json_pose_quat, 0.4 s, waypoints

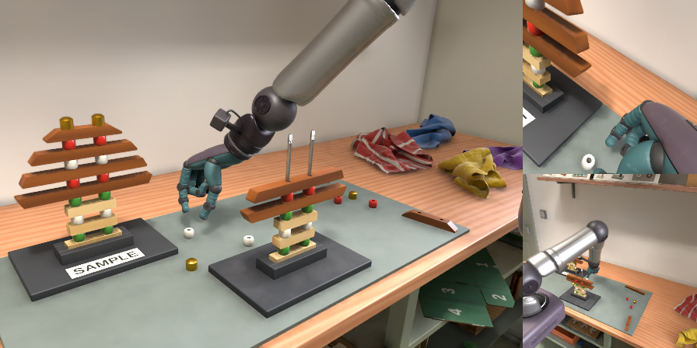R 666 146 59, -7 29 -95, 97 25 0, 17, tips 15 24 124, 15 69 125, 6 43 74, -10 40 66, -21 39 59. Base. Camera 29 537 394, 71 -62 -33, -64 -77 4
{"arm": {"position": [0.666, 0.146, 0.059], "rotation": [0.118, -0.605, -0.782, -0.093], "gripper": 0.017, "thumb": [0.015, 0.024, 0.124], "index": [0.015, 0.069, 0.125], "middle": [0.006, 0.043, 0.074], "ring": [-0.010, 0.040, 0.066], "little": [-0.021, 0.039, 0.059]}, "base": [0.000, 0.000, 0.000]}

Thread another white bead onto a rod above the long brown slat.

{"arm": {"position": [0.663, 0.160, 0.025], "thumb": [0.016, 0.024, 0.124], "index": [0.015, 0.068, 0.125], "middle": [0.006, 0.044, 0.073]}}
